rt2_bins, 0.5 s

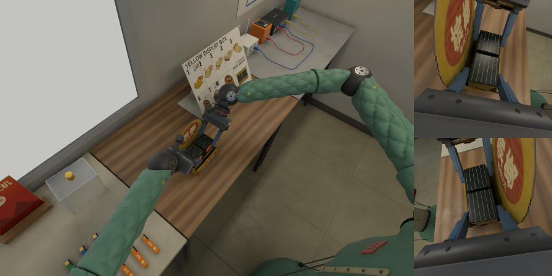R 783 50 85, -20 64 -74, 95 30 0, 60. L 753 151 84, 21 -70 -68, -95 -30 0, 60. Base. Camera 354 434 899, 43 -39 -81, -60 -80 6

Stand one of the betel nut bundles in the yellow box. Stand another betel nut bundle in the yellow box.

0 129 124 137 128 128 128 115 127 132 137 128 128 128 115 128 128 128
